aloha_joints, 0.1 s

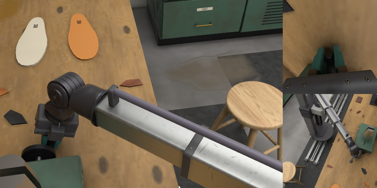R joints 42 184 184 15 -74 -133, 691 -513 907, 37 -1 -93, -93 1 -37, 20. Torso joints 608. Camera 552 46 1621, -12 -68 -72, -98 17 0
[0.729, 0.184, 0.184, 0.256, -1.285, -2.325, 0.21, 0.608]

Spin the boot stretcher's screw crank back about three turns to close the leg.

[0.751, 0.175, 0.175, 0.343, -1.215, -2.372, 0.19, 0.607]
